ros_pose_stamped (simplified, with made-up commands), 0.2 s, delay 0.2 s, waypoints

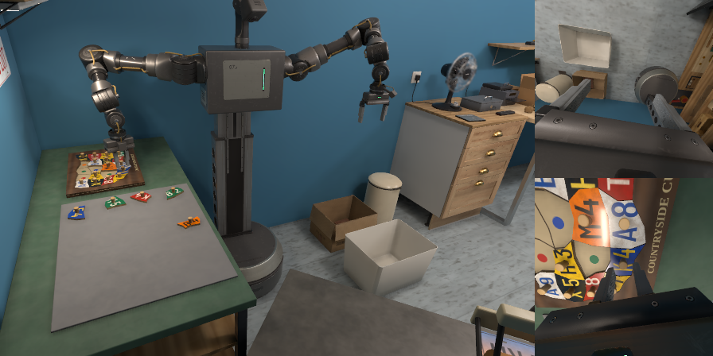R 115 -557 54, 0 0 -100, -34 94 0, 30. L 360 522 257, 0 0 -100, 0 -100 0, 110. Base. Camera 1589 -471 718, -82 33 -46, 35 93 4
right_pose: {position: {x: 0.1154, y: -0.5567, z: 0.0540}, orientation: {x: 0.174, y: -0.985, z: 0.000, w: 0.001}}
right_gripper: {position: 0.0304}
left_pose: {position: {x: 0.3599, y: 0.5222, z: 0.2568}, orientation: {x: 1.000, y: 0.000, z: 0.000, w: 0.000}}
left_gripper: {position: 0.1100}
base: {forward: 0.0000, left: 0.0000, turn_left: 0.000}

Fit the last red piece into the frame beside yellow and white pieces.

right_pose: {position: {x: 0.1779, y: -0.5385, z: 0.0671}, orientation: {x: 0.178, y: -0.984, z: -0.001, w: 0.002}}
left_pose: {position: {x: 0.3596, y: 0.5220, z: 0.2570}, orientation: {x: 1.000, y: 0.000, z: 0.000, w: 0.000}}
